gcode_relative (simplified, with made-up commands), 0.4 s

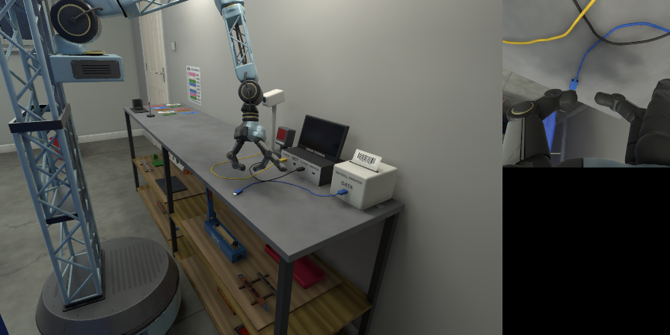R 532 -381 76, -16 -32 -93, 74 -66 10, 28, tips 0 -27 158, 30 122 159, 0 24 160, -30 125 157. Camera 109 -1228 480, 42 82 -38, 90 -44 2

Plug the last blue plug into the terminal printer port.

G91 G1 X-21.4 Y0.4 Z-27.3 A0.8 B0.7 C-12.1 S27.3
